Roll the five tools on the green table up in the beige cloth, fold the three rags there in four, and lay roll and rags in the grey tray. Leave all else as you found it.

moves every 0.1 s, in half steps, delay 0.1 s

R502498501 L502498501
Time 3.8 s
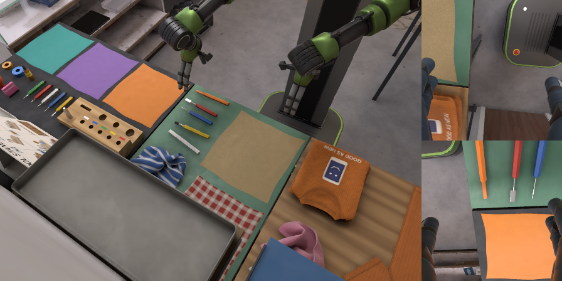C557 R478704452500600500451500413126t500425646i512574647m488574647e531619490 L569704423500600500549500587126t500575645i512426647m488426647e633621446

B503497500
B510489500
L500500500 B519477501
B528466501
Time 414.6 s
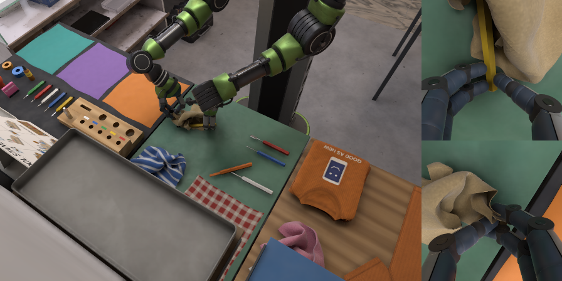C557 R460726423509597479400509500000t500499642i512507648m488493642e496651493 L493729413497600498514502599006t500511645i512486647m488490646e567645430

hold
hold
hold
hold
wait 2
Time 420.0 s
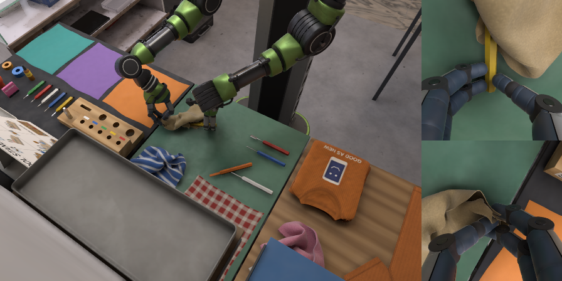C557 R449726416504597478400505501000t500499642i512507648m488493642e489650485 L494729413497600499514502599005t500509643i512487647m488488646e567645431

Lt500486494i500516494m500514494
Lt500489496i500513495m500511496
Lt500493498i500510497m500508497
Lt500497500i500507498m500505499
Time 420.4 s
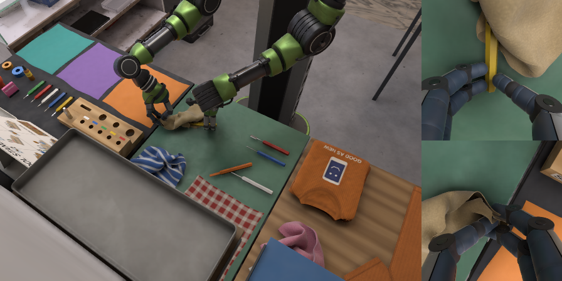C557 R448726416504597478400505501000t500499642i512507648m488493642e489650485 L494729413497600499514502599005t500510643i512487647m488488646e567645431

hold
hold
hold
hold
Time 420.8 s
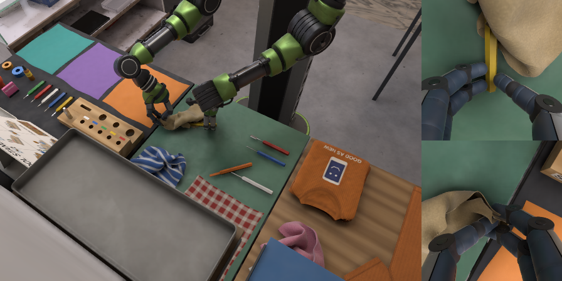C557 R448726416504597478400505501000t500499642i512507648m488493642e489650485 L494729413497600499514502599006t500511644i512486647m488488647e567645431

hold
hold
hold
hold
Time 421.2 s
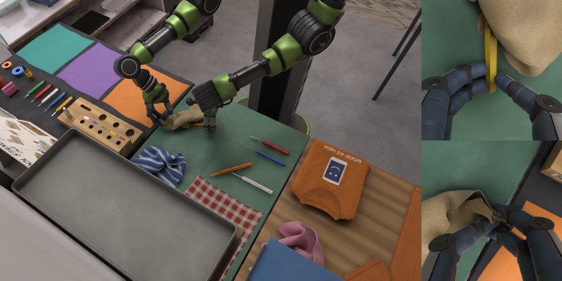C557 R448726416504597478400505501000t500499642i512507648m488493642e489650485 L494729413497600499514502599007t500511645i512486647m488488647e567645430

hold
hold
hold
hold
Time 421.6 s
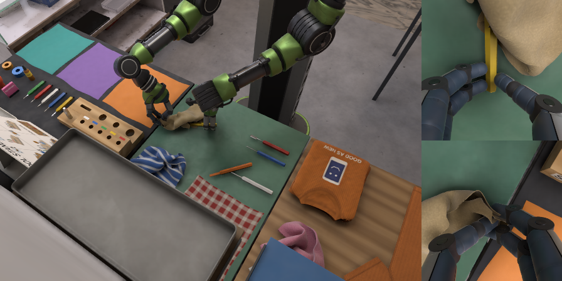C557 R448726416504597478400505501000t500499642i512507648m488493642e489650485 L494729413497600499514502599007t500511645i512486647m488488647e567645430

hold
hold
hold
hold
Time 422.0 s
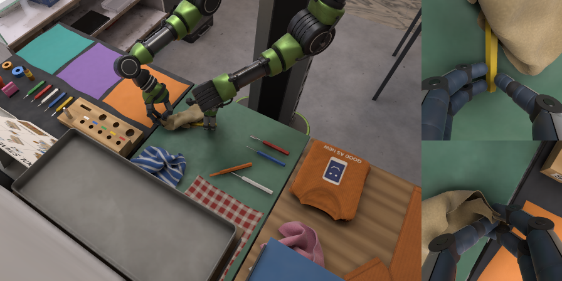C557 R448726416504597478400505501000t500499642i512507648m488493642e489650485 L494729413497600499514502599007t500512645i512486647m488488647e567645430

hold
hold
hold
hold
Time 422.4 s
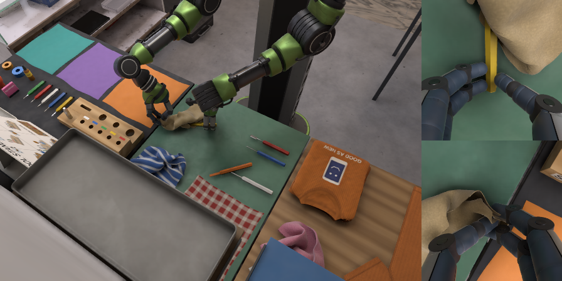C557 R448726416504597478400505501000t500499642i512507648m488493642e489650485 L494729413497600499514502599007t500512645i512486647m488488647e567645430

hold
hold
hold
hold
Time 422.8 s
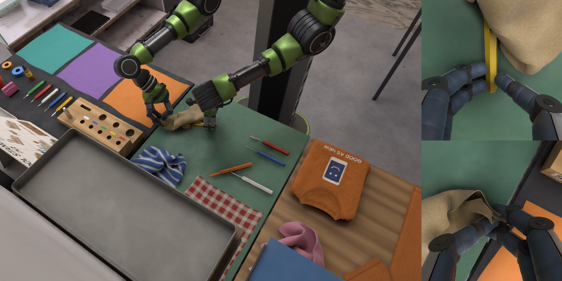C557 R448726416504597478400505501000t500499642i512507648m488493642e489650485 L494729413497600499514502599007t500512645i512486647m488488647e567645430

hold
hold
hold
hold
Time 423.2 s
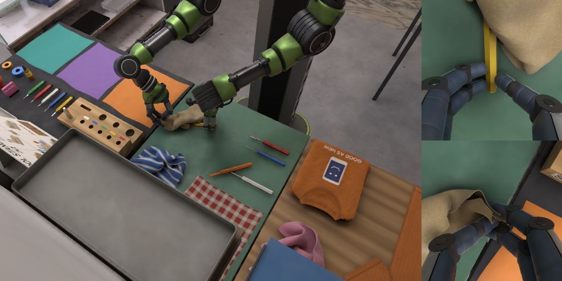C557 R448726416504597478400505501000t500499642i512507648m488493642e489650485 L494729413497600499514502599008t500512645i512486647m488488647e567645430

hold
hold
hold
Lt500493498m500505498
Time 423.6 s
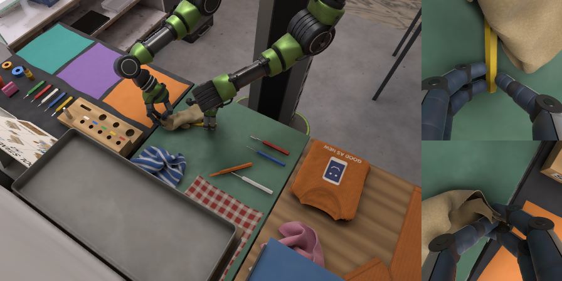C557 R448726416504597478400505501000t500499642i512507648m488493642e489650485 L494729413497600499514502599008t500512645i512486647m488488647e567645430

Lt500492497i500509497m500506498
Lt500491497i500510497
Lt500490496m500507497
Lt500489496i500511496m500508497
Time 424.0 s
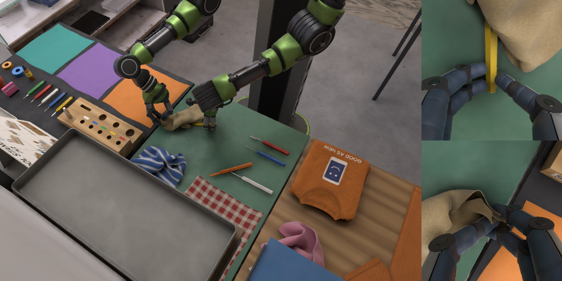C557 R448726416504597478400505501000t500499642i512507648m488493642e489650485 L494729413497600499514502599008t500512645i512486647m488488647e567645430

hold
hold
Lt500488496i500512496m500509497
hold
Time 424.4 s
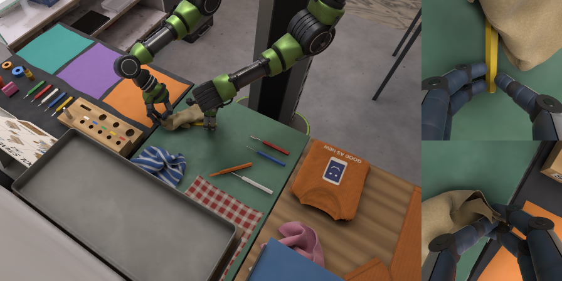C557 R448726416504597478400505501000t500499642i512507648m488493642e489650485 L494729413497600499514502599007t500512645i512486647m488488646e567645430

Lt500487494i500513495m500511496
hold
Lt500485493i500515494m500512495
hold
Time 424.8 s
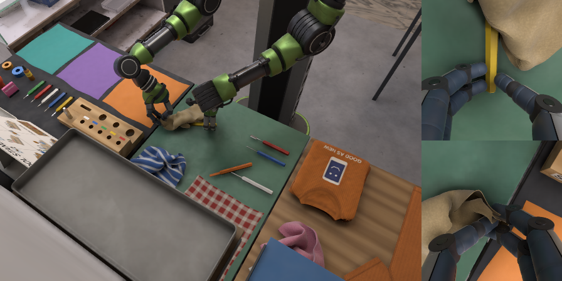C557 R448726416504597478400505501000t500499642i512507648m488493642e489650485 L494729413497600499514502599007t500511644i512486647m488488646e567645430

R498498503499500502500 Lt500484493i500516494m500513495
R492494507
R487492508498500503500
R484490508
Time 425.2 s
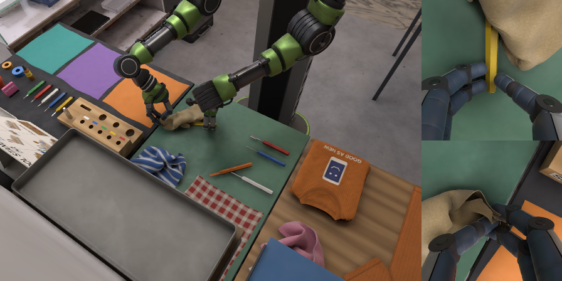C557 R447725416504597478400504501000t500499642i512507648m488493642e489650486 L494729413497600499514502599007t500511644i512486647m488488646e567645430

R484490508496500502500
R484488511496500502500
R488490509
R494494505
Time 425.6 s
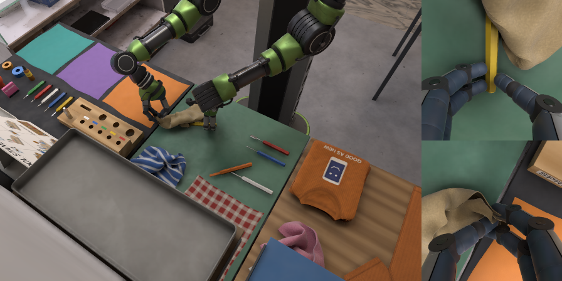C557 R445724417503597476400503501000t500499642i512507648m488493642e489650486 L494729413497600499514502599007t500511644i512486647m488488646e567645430

hold
hold
hold
hold
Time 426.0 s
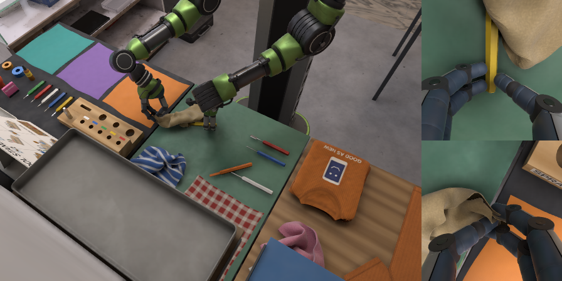C557 R444723418502597475400503500000t500499642i512507648m488493642e489650487 L494729413497600499514502599007t500511644i512486647m488488646e567645430

hold
hold
hold
hold
hold
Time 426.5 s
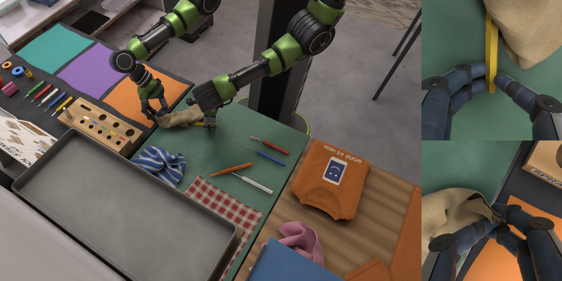C557 R444723418502597475400503500000t500499642i512507648m488493642e489650487 L494729413497600499514502599007t500511644i512486647m488488646e567645430

L504504501t500488495i500512495m500511496
L504500501t500496499i500504499m500504499
L502498501t500501500i500499500m500499500
Lt500502500i500498500m500498500
L497498500500496500500t500503500i500497500m500497500
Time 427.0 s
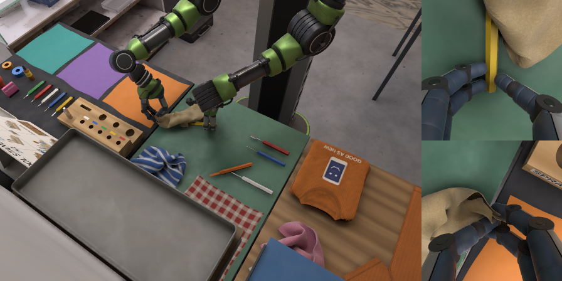C557 R444723418502597475400503500000t500499642i512507648m488493642e489650487 L494729413497600499514502599009t500512645i512485648m488487647e567645431

L494500501500492497500m500497500
L489500502500490497500t500502500i500498500
L485502504500490497500
L488502503t500502500i500500499
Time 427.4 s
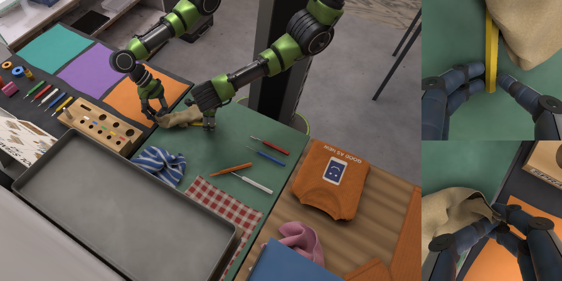C557 R444723418502597475400503500000t500499642i512507648m488493642e489650487 L492729414499600499510501599015t500515645i512482648m488484647e565644430

L493500502500496500500t500502501
hold
hold
Lt500501500
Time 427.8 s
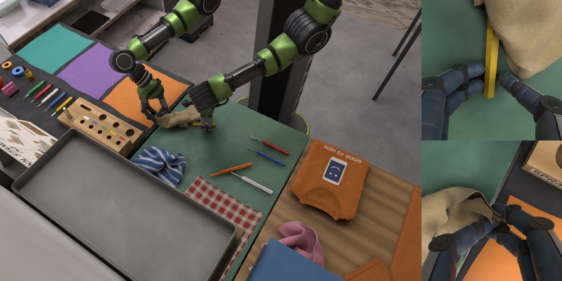C557 R444723418502597475400503500000t500499642i512507648m488493642e489650487 L491729414499600499508501600016t500517645i512483647m488483647e564644430

hold
L503500500t500501500
hold
hold
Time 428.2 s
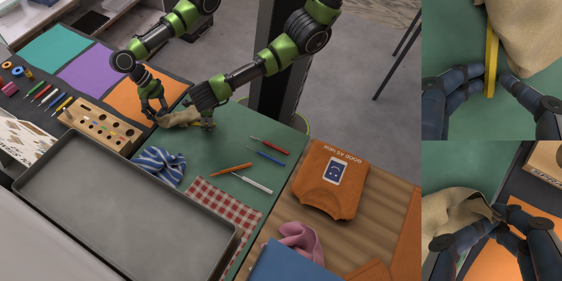C557 R444723418502597475400503500000t500499642i512507648m488493642e489650487 L491729414499600499508501600017t500518645i512483647m488483647e564644430

Lt500496500i500505500m500506500
hold
Lt500496500i500505500
Lt500501500i500505500m500501500
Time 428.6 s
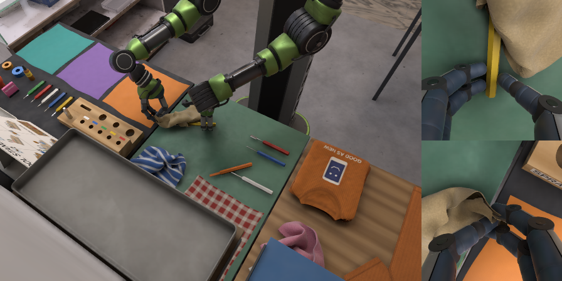C557 R444723418502597475400503500000t500499642i512507648m488493642e489650487 L491729414499600499508501600011t500515646i512486647m488487647e564644430

Lt500496498i500503498m500504498
Lt500491496i500506497m500507497
Lt500486495i500508496m500510496
Lt500487495
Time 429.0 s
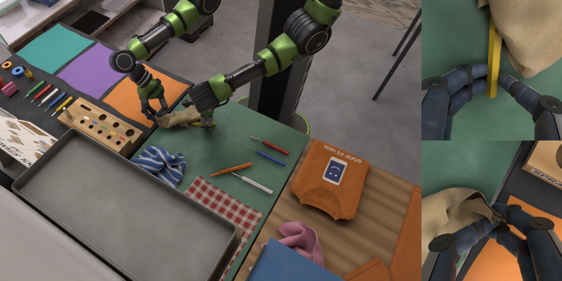C557 R444723418502597475400503500000t500499642i512507648m488493642e489650487 L491730414499600499508501600010t500515645i512487646m488488647e564644430

Li500509497
Lm500510496
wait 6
L513498500499500502500
L523494500497502500500
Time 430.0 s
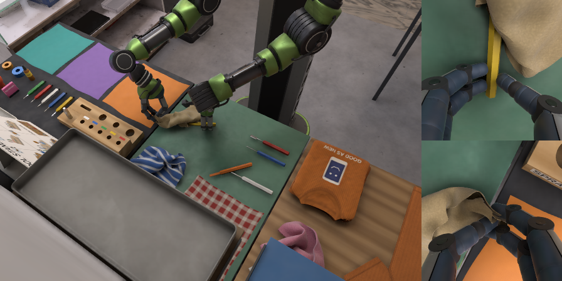C557 R444723418502597475400503500000t500499642i512507648m488493642e489650487 L491729414499600499508502600009t500514645i512487646m488488647e565644430

L534492498
L536492499497502500500
L537494498498502503500
L537494498498504503500
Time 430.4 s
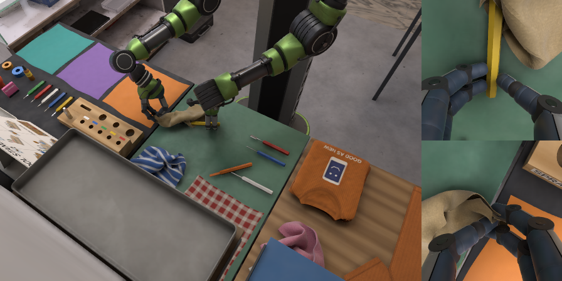C557 R444723418503597475400503500000t500499642i512507648m488493642e489650487 L496728413498600497509503600009t500514645i512487646m488488646e571646432

L537494498497504500500
L537494498
L530498500498502499500
L520500500
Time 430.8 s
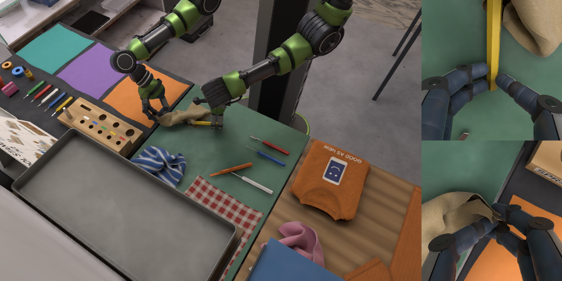C557 R444723418502597475400503500000t500499642i512507648m488493642e489650487 L502727413498600496511504599000t500505641i512493644m488495644e576648434

Lt500496499i500504499m500505499
Lt500506505i500498503m500497503
Lt500504505i500499503m500499503
L502498501t500502503i500501502m500500502
